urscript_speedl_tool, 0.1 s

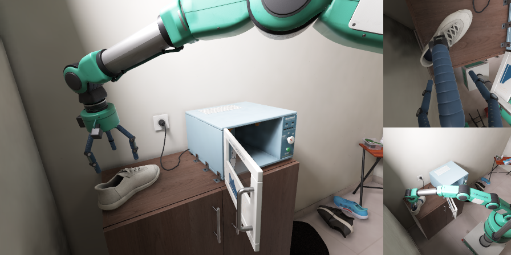R -284 297 628, 5 98 21, 57 -20 80, 128. Camera 486, -2 30 95, 100 7 0

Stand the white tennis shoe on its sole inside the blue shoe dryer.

speedl(in_tool([0.081, -0.144, 0.102, -0.06, 0.04, -0.13]), a=5)
rq_move(0)
